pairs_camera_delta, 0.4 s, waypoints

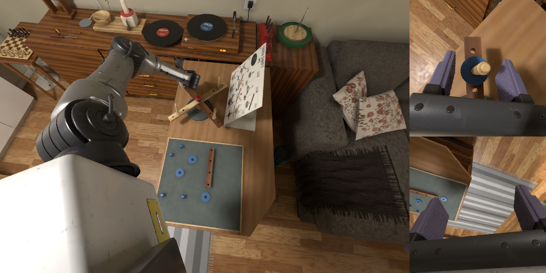R 455 270 315, 0 38 92, 41 84 -35, 94. L -120 -334 960, -32 -34 88, 89 -42 17, 58. Base. Head 66 68. Camera 907, 0 -38 -92

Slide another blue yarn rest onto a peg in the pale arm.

R: position x=+0 y=+0 z=+0 | L: position x=+41 y=+40 z=-71 rotation rx=+0.1 ry=+0.3 rz=+0.4 | base forward=+0 left=+0 turn_left=+0.0 | head pan=-0.1 tilt=+0.0
